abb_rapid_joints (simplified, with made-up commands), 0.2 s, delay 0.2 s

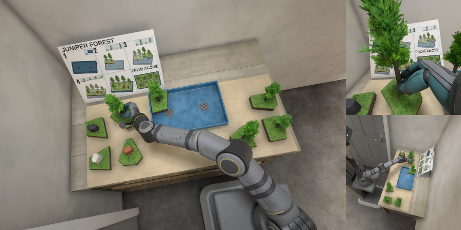R joints -28 63 37 61 72 -29 -27, 567 509 132, 22 77 -60, 96 -28 0, 6, tips 12 28 104, 18 47 105, 4 47 105. Torso joints 499. Base. Camera 181 282 961, 37 1 -93, -15 -99 -7
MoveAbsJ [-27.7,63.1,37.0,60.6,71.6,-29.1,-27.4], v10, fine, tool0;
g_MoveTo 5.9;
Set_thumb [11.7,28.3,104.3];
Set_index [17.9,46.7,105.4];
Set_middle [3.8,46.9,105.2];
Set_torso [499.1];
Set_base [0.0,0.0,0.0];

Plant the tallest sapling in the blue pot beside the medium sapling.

MoveAbsJ [-20.6,45.2,39.1,88.5,68.8,-45.7,-6.3], v600, fine, tool0;
g_MoveTo 0.0;
Set_thumb [14.5,42.9,99.3];
Set_index [17.0,36.9,101.3];
Set_middle [4.0,42.1,103.1];
